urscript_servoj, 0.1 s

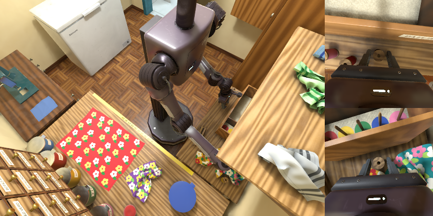R joints 29 2 7 52 -69 -62 -20, 565 -107 874, 8 46 -88, 98 -18 0, 45. L joints -24 7 -21 114 27 -68 -5, 377 148 874, 34 -1 -94, 0 -100 1, 46. Torso joints 878. Base. Camera 341 -485 1879, -28 31 -91, 79 62 -4
servoj([0.5090, 0.0316, 0.1248, 0.9040, -1.2067, -1.0809, -0.3466]) # right
rq_move(150) # right
servoj([-0.4226, 0.1176, -0.3752, 1.9902, 0.4726, -1.1827, -0.0903]) # left
rq_move(148) # left
set_torso([0.878])
set_base([0.000, 0.000, 0.0000])

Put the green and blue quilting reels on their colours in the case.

servoj([0.5064, 0.0335, 0.1192, 0.9004, -1.1956, -1.0738, -0.3559]) # right
servoj([-0.4248, 0.1113, -0.3691, 1.9822, 0.4645, -1.1738, -0.0896]) # left
